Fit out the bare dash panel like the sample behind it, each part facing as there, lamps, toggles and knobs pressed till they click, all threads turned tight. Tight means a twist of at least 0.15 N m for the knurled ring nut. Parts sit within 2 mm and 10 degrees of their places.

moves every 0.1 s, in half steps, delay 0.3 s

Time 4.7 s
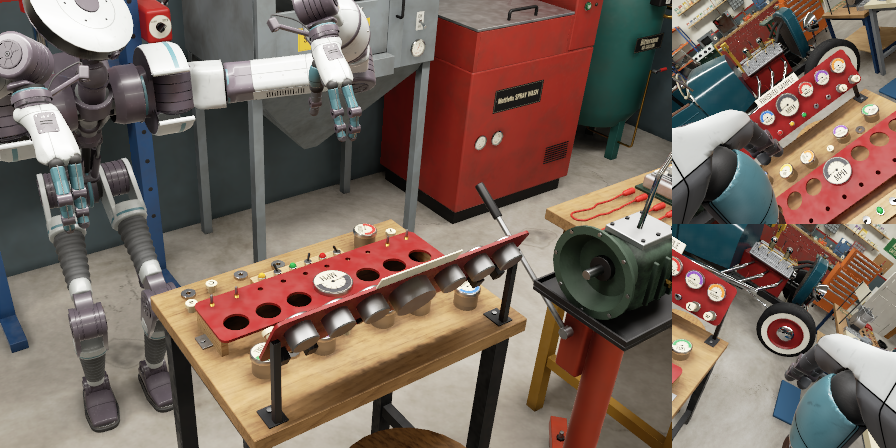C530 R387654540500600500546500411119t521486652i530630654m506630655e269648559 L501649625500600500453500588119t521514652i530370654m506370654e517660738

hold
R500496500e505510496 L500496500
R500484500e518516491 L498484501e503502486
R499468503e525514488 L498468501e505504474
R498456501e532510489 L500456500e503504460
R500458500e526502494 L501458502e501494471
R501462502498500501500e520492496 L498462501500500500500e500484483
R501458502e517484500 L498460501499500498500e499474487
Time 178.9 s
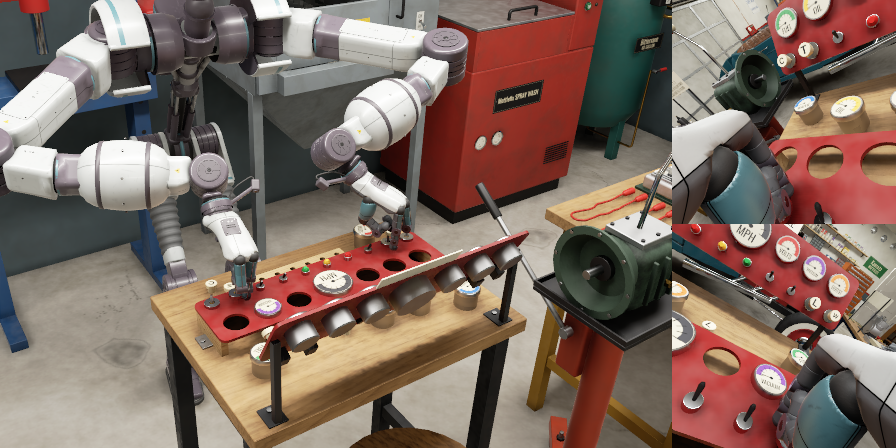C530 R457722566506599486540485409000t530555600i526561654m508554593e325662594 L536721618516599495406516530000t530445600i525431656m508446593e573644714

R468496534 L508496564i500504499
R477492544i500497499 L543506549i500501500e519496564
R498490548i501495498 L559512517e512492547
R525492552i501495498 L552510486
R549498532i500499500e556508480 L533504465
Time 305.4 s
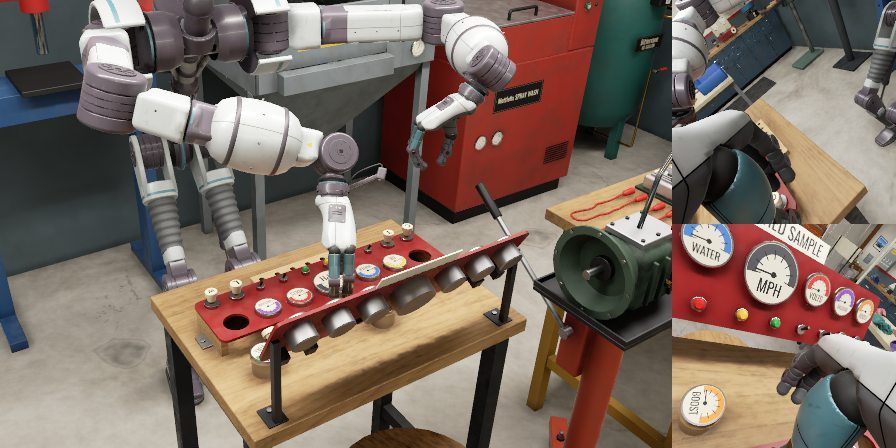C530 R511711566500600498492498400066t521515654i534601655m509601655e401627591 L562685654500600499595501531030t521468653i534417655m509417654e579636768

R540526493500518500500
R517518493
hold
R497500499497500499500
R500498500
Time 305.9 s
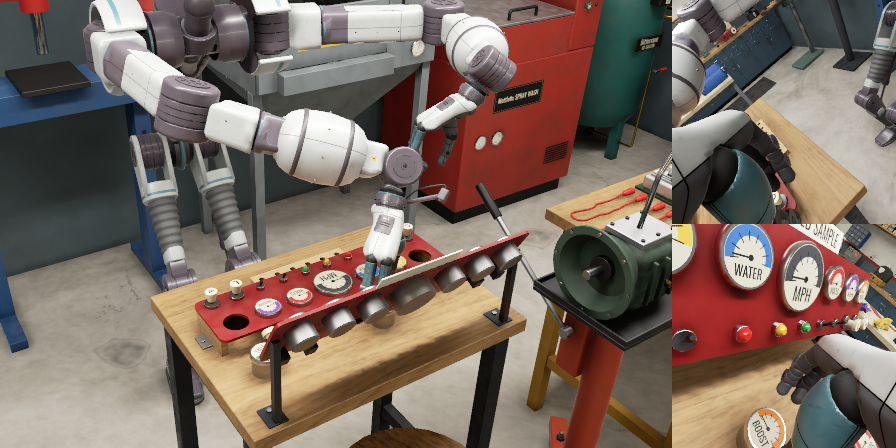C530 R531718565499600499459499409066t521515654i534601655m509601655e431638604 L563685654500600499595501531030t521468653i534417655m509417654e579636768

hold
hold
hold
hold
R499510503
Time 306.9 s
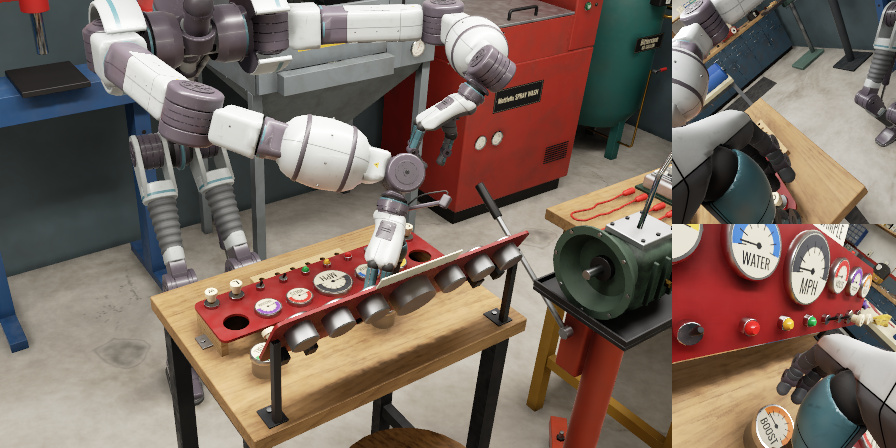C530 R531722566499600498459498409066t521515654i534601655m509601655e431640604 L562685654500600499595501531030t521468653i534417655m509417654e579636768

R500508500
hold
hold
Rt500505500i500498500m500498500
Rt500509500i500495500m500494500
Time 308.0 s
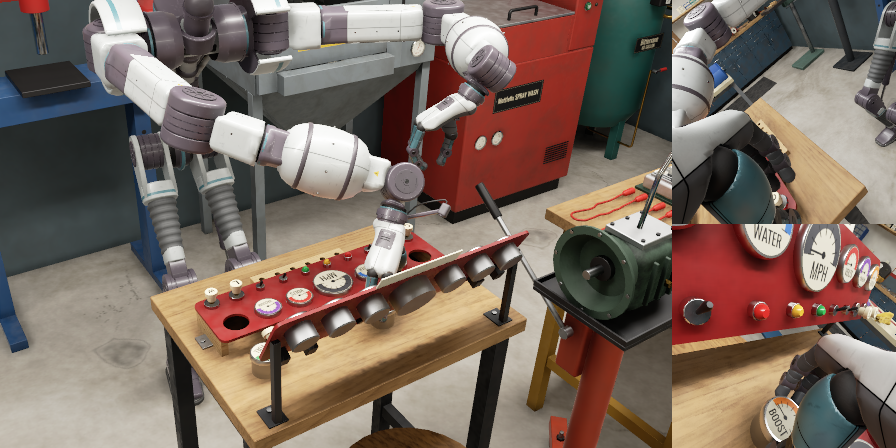C530 R531726566499600498459498409051t521522654i534593655m509594655e432642604 L562685654500600499595501531030t521468653i534417655m509417654e579636768

R500496500t502518497i499493499m500493498
R497478499500498500500i499492499m500492498e494480496
R490458497500494500500e478462487
R465440493500480500500
R436440487502462499500
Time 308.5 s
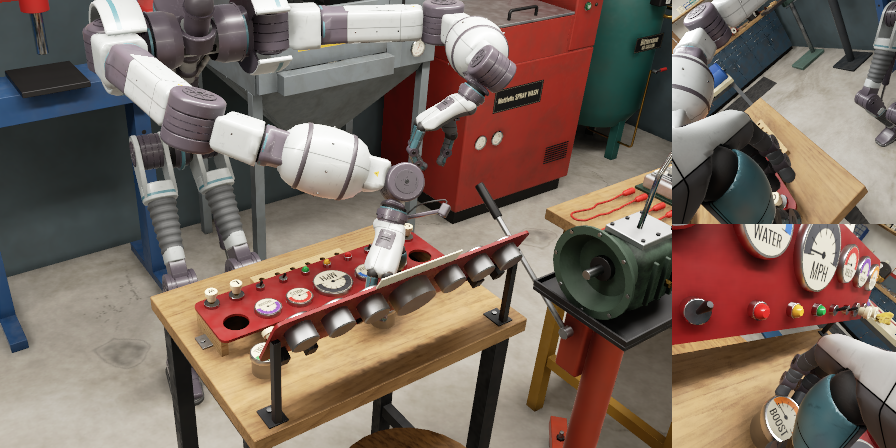C530 R531725566499600498459498409050t521524653i534594654m509594654e431641604 L562685654499600499595501531030t521468653i534417655m509417654e579636768

R411446477502448499500
R399458474502440499500e342450438
R393470476502436499500e331454449
R392478478502434499500e329468461
R392484478502432499500e325478473
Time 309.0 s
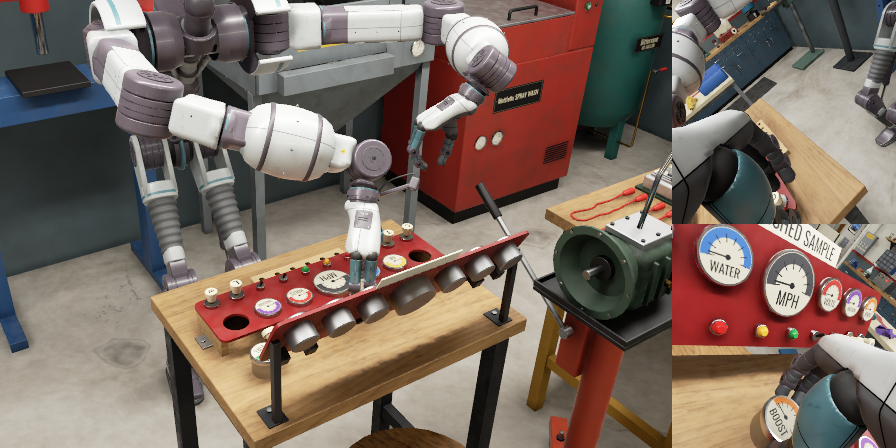C530 R514711562500600497493497400050t521524653i534594654m509594654e404628592 L562685654499600499595501531030t521468653i534417655m509417654e579636768

R392490477503432501500e330494484
R390490473502432499500e333498496
R390496473504432499500e339502506
R391498475504432499500e347502516
R393502476504434499500e371492522
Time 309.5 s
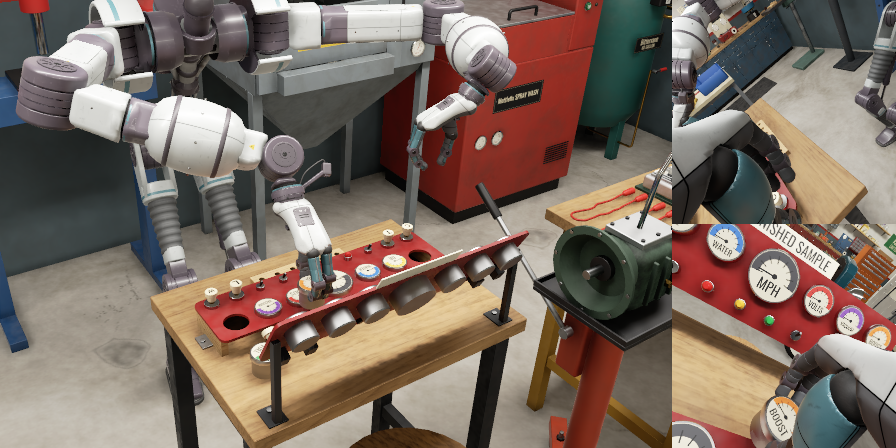C530 R490707557500600498545498411050t521524653i534594654m509594654e370623586 L562685654499600499595501531030t521468653i534417655m509417654e579636768

R402506477502440499500e397492522
R416510478502448499500e418504520
R435516483502460499500e439516514
R454520488502472499500e459524510
R475514493502484499500e476518505
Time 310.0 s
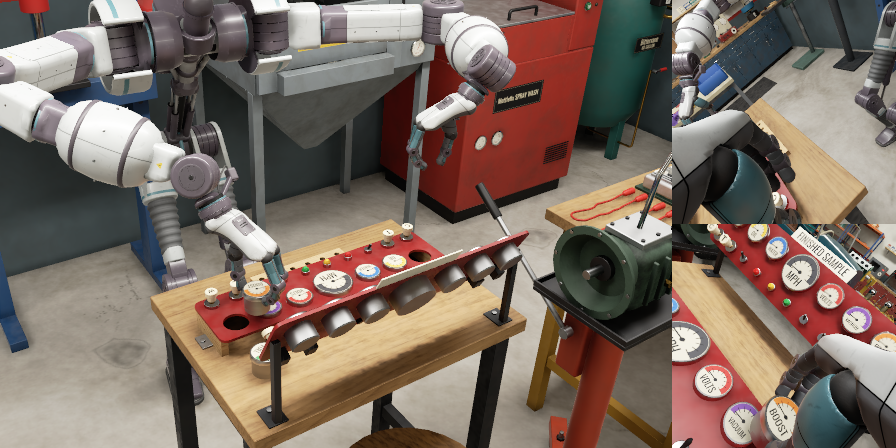C530 R462708551501600499588499452050t521524653i534594654m509594654e332622591 L562685654500600499595501531030t521468653i534417655m509417654e578635768

Re492504501
Le500496500
R501496502500500500500
hold
R498504501
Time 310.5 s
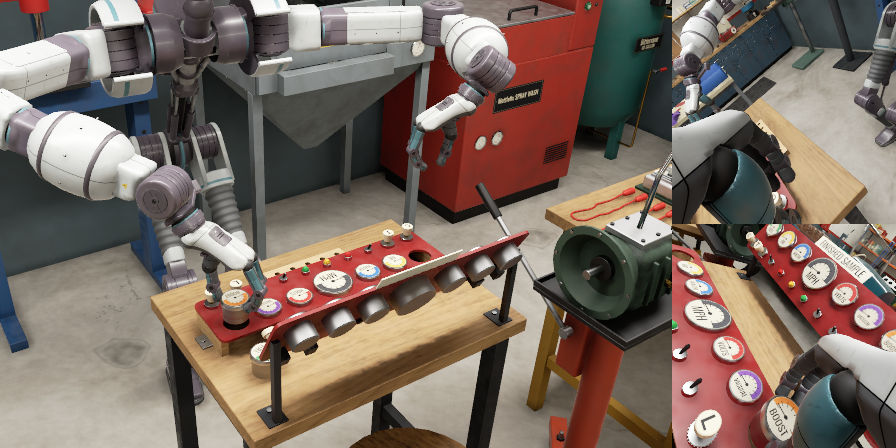C530 R456711549502600500593498464050t521524653i534594654m509594654e326625592 L562685654499600499595501531030t521468653i534417655m509417654e579636768

hold
hold
hold
R500502500498498501500
R499504498
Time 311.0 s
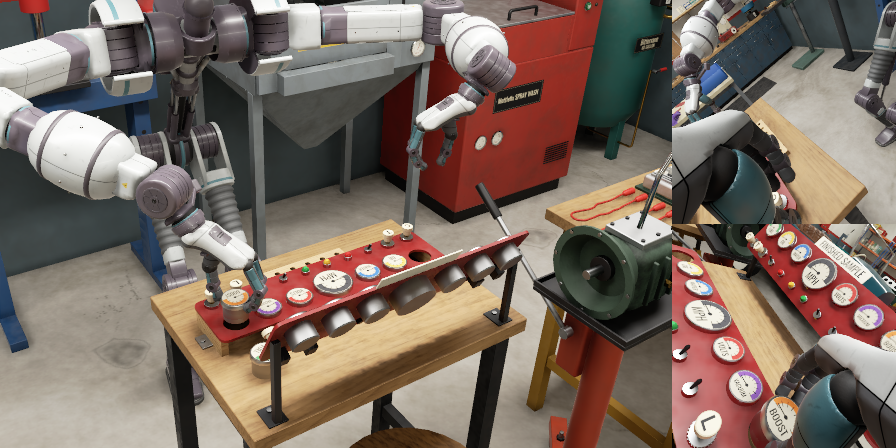C530 R456711549502600500593498465050t521524653i534594654m509594654e326625592 L562685654500600499595501531030t521468653i534417655m509417654e579636768

R499506496498496501500
R500506496
R502508499
R500508500
R500510500
R500510500
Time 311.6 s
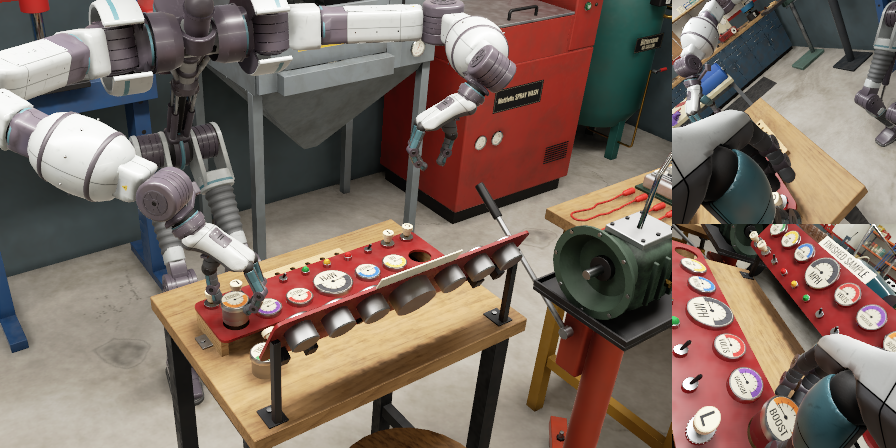C530 R455713549501600498594498467050t521524653i534594654m509594654e327625592 L562685654500600499595501531030t521468653i534417655m509417654e579636768

R501510502
R500510500
R500512500
R498512501
R498510501
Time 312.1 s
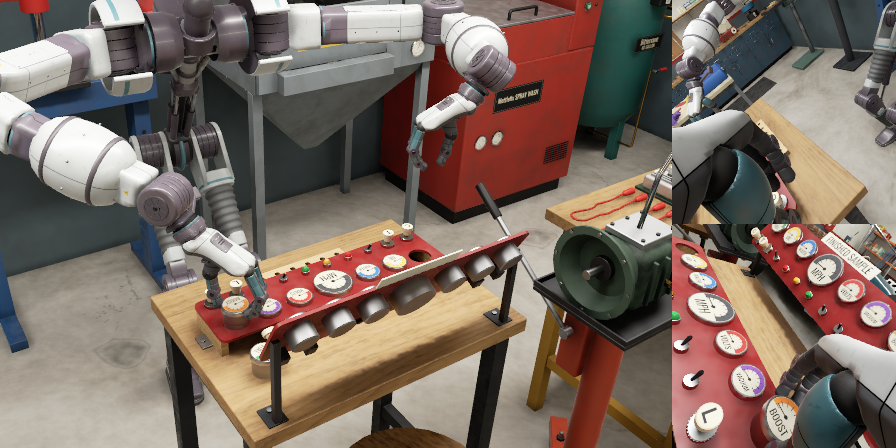C530 R456715549501600498594498467050t521524653i534594654m509594654e327627592 L562685654500600499595501531030t521468653i534417655m509417654e579636768

R500510500
R500510500
R500510500
R500510500m500491497
R500512500
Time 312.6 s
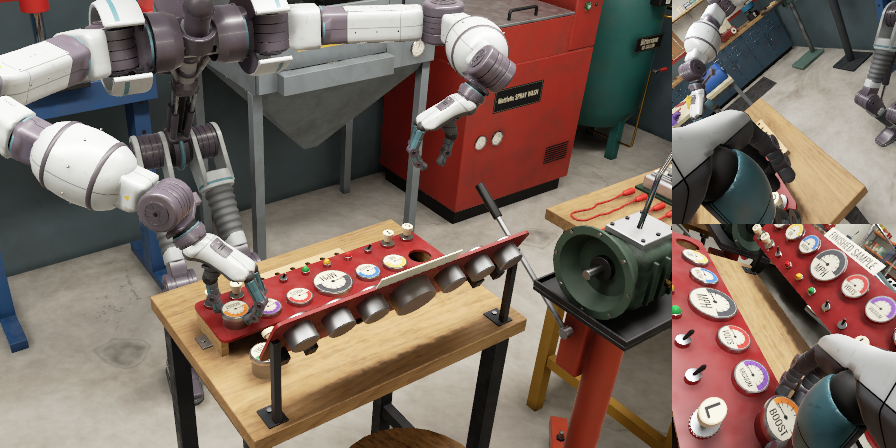C530 R456719549501600499594498467050t521524653i534594654m509594654e328629591 L562685654500600499595501531030t521468653i534417655m509417654e579636768

R500512500
R500508500
hold
R500506500
hold
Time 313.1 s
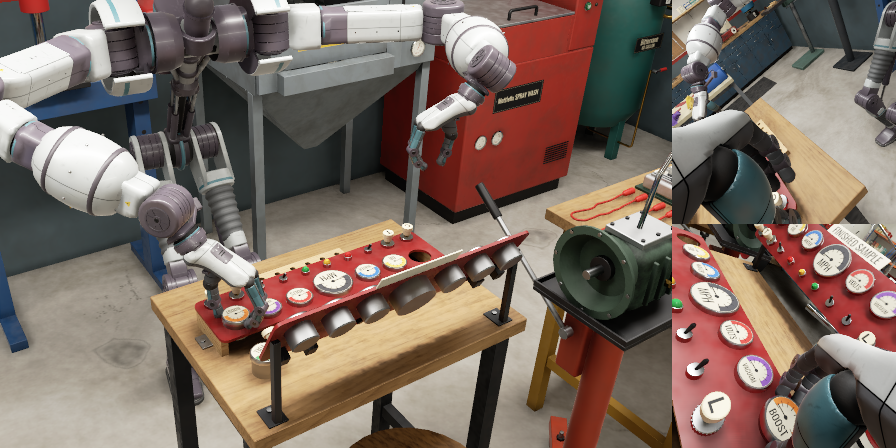C530 R456721549501600498594498467050t522523653i534594654m509593654e328630591 L562685654500600499595501531030t521468653i534417655m509417654e579636768

hold
R500500500
hold
hold
hold
R500500500500500500500
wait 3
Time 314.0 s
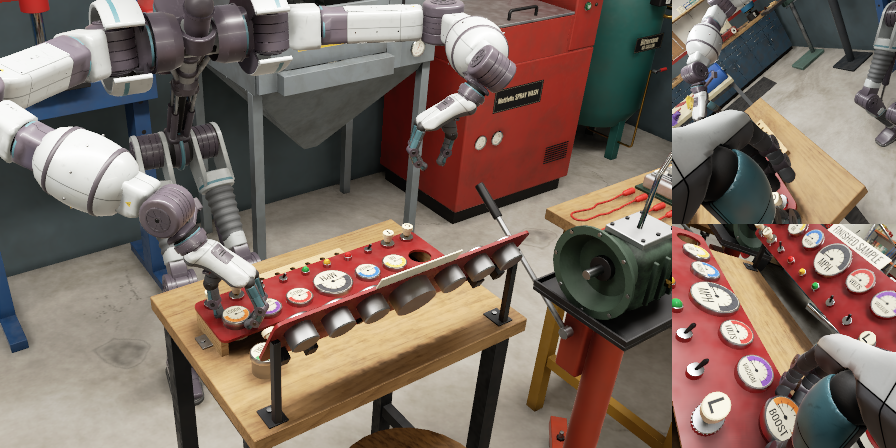C530 R456721549501600499594499467049t522523653i534594654m509593654e328630591 L562685654500600499595501531030t521468653i534417655m509417654e579636768

Rt501513498i499494499m500493498
R500502500t500505500i500498500m500497500
R498504501499500498500t500499500i500501500m500501500
R498506501
Rt500499500i500501500
Rt500498500m500500499
Rt500496500i500502500m500502500
Rt500491500i500506500m500506500
Rt500489500i499506500
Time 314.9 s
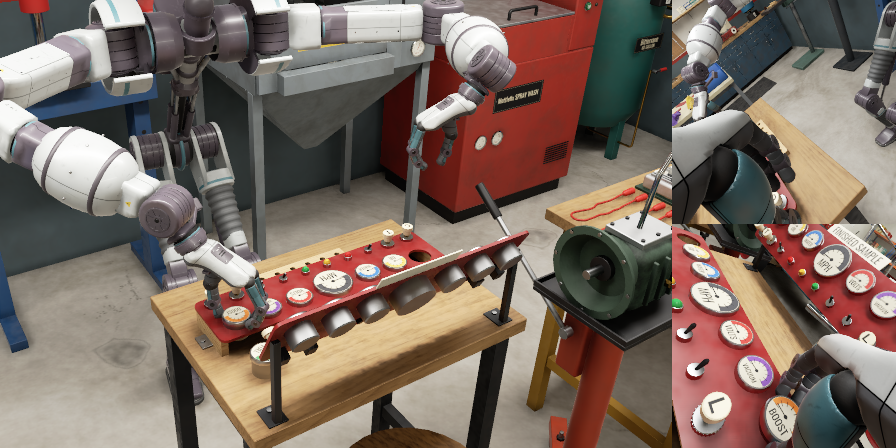C530 R456721549501600498594498467052t521523653i534596655m509595654e328630591 L562685654500600499595501531030t521468653i534417655m509417654e579636768

Rt500490500i499503500
Rt500492500
hold
R499502498m500500501
R502486495500496500500
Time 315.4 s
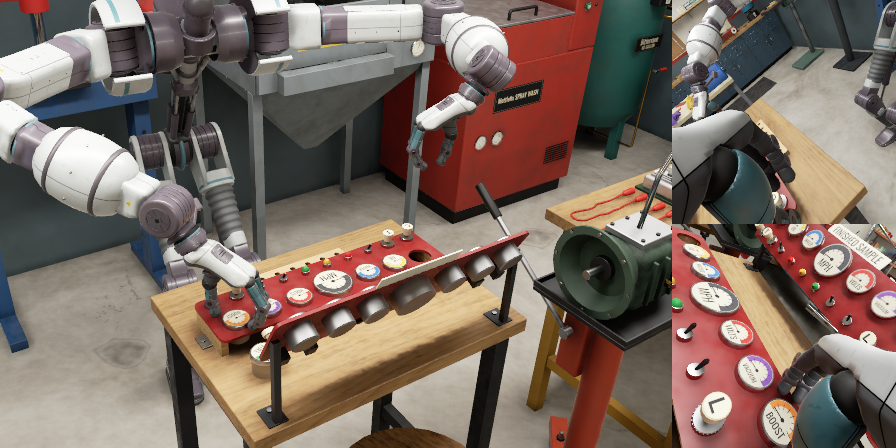C530 R456721549501600498594498467067t521514653i534601655m509601654e328630591 L562685654500600499595501531030t521468653i534417655m509417654e579636768

R507468486500490500500t500499500
R522466468500476500500t500503501e519524493
R535480452500462500500t500504501e542556486
R543494440500454500500t500504500e562582482
R550500431502450499500
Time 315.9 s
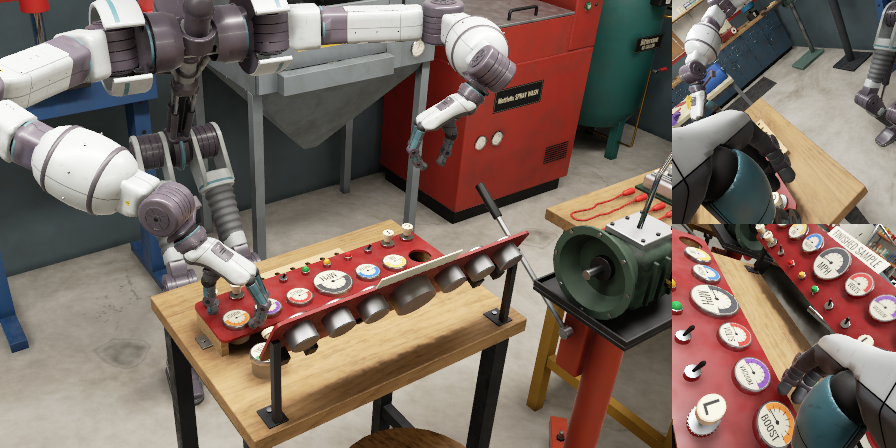C530 R456717547501600498596499471071t521510653i533601655m509601655e329631591 L562685654500600499595501531030t521468653i534417655m509417654e579636768

R551510428502446499500
R546510438501452497500
R535518458500466500500
R517516478498482501500
hold
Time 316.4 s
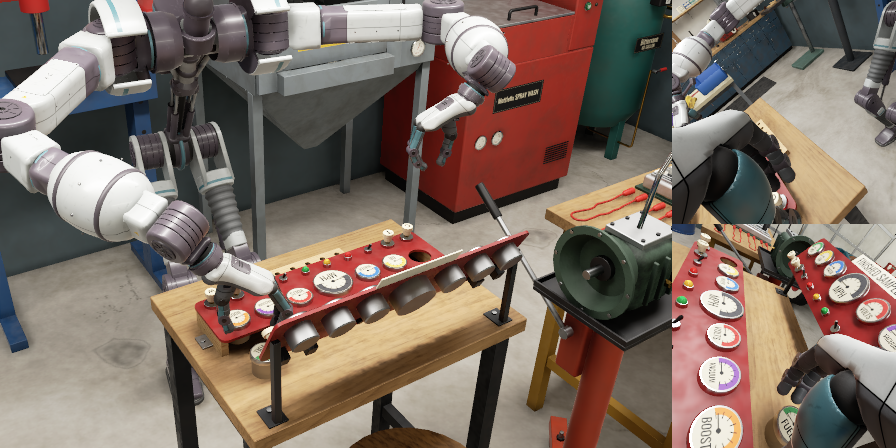C530 R468716530502600500599498514066t521515653i533601655m509601655e353649586 L562685654500600499595501531030t521468653i534417655m509417654e579635768

hold
hold
hold
R502502499
hold
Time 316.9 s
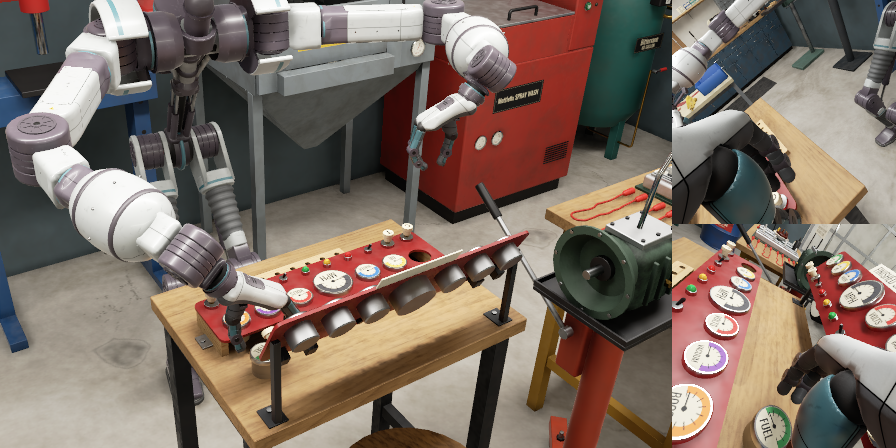C530 R471718526502600501597498525066t521515653i533601655m509601655e360651586 L562685654500600499595501531030t521468653i534417655m509417654e578635768

hold
R500510500
R500520500
R502528499498498501500e504508500
R502528499e504506500
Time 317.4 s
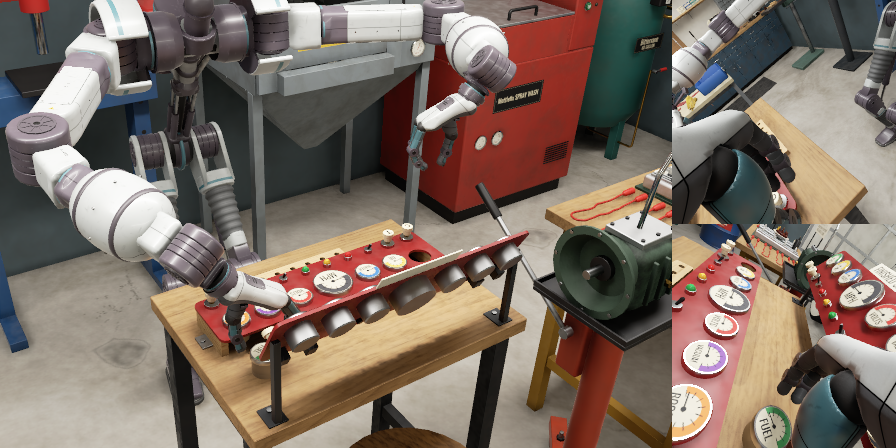C530 R471719526502600500597498525066t521515653i533601655m509601655e360652586 L562685654500600499595501531030t521468653i534417655m509417654e579635768

R503524501
R501516502
hold
hold
hold
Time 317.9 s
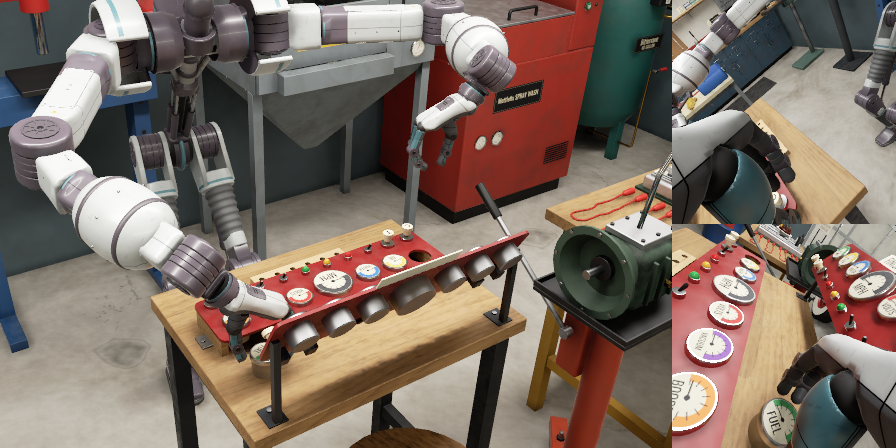C530 R472725526502600500597498526066t521515653i533601655m509601655e361654586 L562685654500600499595501531030t521468653i534417655m509417654e579635768

Rt500503500i500497500m500496500
Rt500507500i500493500m500493500
Rt500510500i500490500m500490500
Rt500511500i500489500m500489500
Rt500498500i500497500m500493500
